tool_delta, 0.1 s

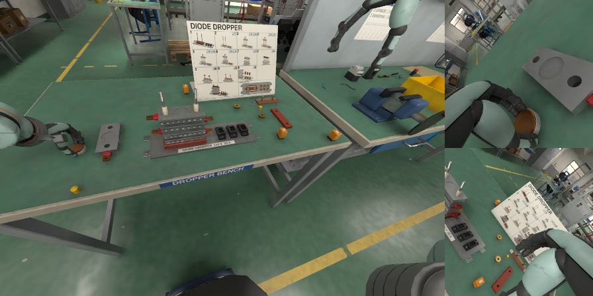R 261 74 322, 1 100 0, -48 0 87, 72, tips 13 -3 104, 20 82 105, 5 82 105. L -409 380 291, 0 100 0, 30 0 -95, 33, tips 13 -16 104, 20 -62 105, 6 -62 105. Base. Camera 395, 7 76 65, 100 -9 0

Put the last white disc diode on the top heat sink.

R500500500t500500500i500500500 L500500493500500500485t501484496i499509498m500509497 B500500500
